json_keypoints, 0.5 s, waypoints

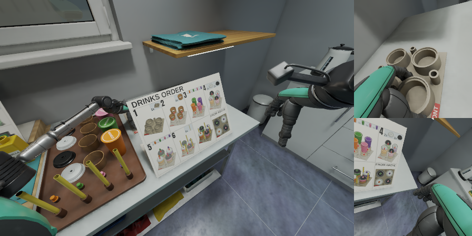R 466 -158 235, 0 0 -100, 100 0 0, 96, tips 15 -12 123, 21 106 124, 4 106 125, -13 107 122, -28 104 102. L 599 384 25, 0 -25 -97, -100 4 -1, 71, tips 15 -5 125, 24 -91 125, 6 -91 125, -10 -40 64, -22 -39 58. Base. Camera 152 24 484, 73 23 -64, 27 -96 -4
{"right": {"points": [465.6, -158.4, 355.2, 407.6, -158.3, 235.2, 523.6, -158.4, 235.2], "thumb": [14.9, -12.0, 123.1], "index": [21.1, 105.6, 124.2], "middle": [3.9, 106.3, 125.3], "ring": [-12.6, 106.7, 121.6], "little": [-28.1, 104.4, 102.2]}, "left": {"points": [599.8, 414.2, 141.7, 554.1, 386.1, 25.2, 644.5, 382.6, 25.7], "thumb": [15.1, -5.3, 124.6], "index": [23.8, -90.8, 125.3], "middle": [6.0, -90.8, 125.0], "ring": [-10.0, -39.9, 64.1], "little": [-21.6, -39.2, 58.0]}, "base": [0.0, 0.0, 0.000]}

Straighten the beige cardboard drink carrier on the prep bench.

{"left": {"points": [599.5, 414.2, 153.1, 561.7, 385.8, 36.6, 636.5, 382.9, 37.1], "thumb": [16.1, -27.5, 122.6], "index": [22.7, -77.6, 125.3], "middle": [6.0, -78.7, 124.0], "ring": [-9.9, -40.3, 58.6], "little": [-20.4, -40.2, 54.5]}, "base": [0.1, -0.1, 0.000]}
